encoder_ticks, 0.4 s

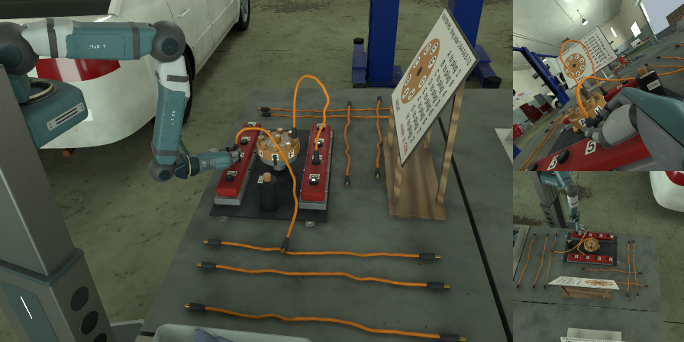R joints 43 92 107 -99 80, 446 -310 949, 97 -9 -23, -8 -100 5, 3, tips 19 34 124, 16 58 125, 7 45 63. Torso joints 890. Base. Camera -604 -921 1660, 74 39 -55, 42 -91 -7
2536,3090,3262,918,2953,3,19,34,124,16,58,125,7,45,63,890,0,0,2048

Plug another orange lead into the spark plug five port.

2538,3090,3266,914,2953,0,17,65,110,22,27,108,7,45,63,890,0,0,2048
